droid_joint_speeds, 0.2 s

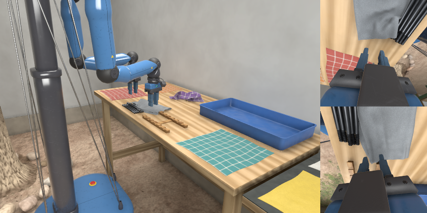R joints -19 -2 99 0 -97 -87, 402 -105 57, -1 0 -100, 96 27 -1, 32. L joints -15 -5 104 -1 -99 -65, 393 135 70, 0 1 -100, -98 -18 0, 31. Torso joints 781. Base. Camera -265 -1200 478, 52 79 -32, 84 -54 1

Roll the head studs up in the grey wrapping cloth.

[-0.03, 0.04, -0.14, 0.00, 0.10, -0.04, 0.66, -0.27, 0.04, -0.14, 0.00, 0.11, 0.44, 0.67, 0.000, 0.000, 0.000, 0.00]
